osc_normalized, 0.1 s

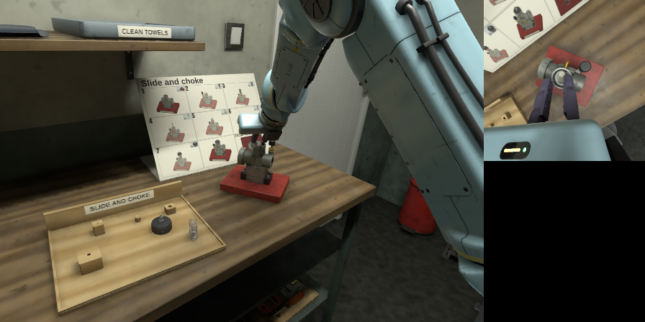R 648 -168 153, 56 -28 -78, -45 -89 1, 19. Base. Camera 126 350 420, 69 -59 -42, -63 -77 6

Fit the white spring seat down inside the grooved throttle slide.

[0.005, -0.001, 0.006, 0.034, 0.050, -0.024, 0.48, 0.000, 0.000, 0.000]
